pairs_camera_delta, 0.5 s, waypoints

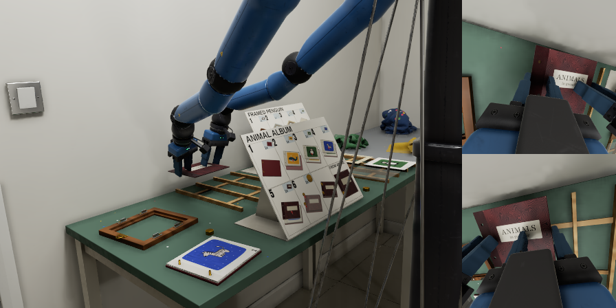R -78 31 1427, -25 93 27, 69 -3 72, 52. L -169 55 1335, -8 78 62, 65 -43 62, 34. Base. Camera 433, -5 -98 -21

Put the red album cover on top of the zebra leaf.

R: position x=-3 y=-21 z=-8 rotation rx=-0.5 ry=-0.2 rz=+0.4 grip=-2 | L: position x=+2 y=-23 z=-3 rotation rx=+0.3 ry=+0.2 rz=-0.5 grip=-2 | base forward=+0 left=+0 turn_left=+0.0
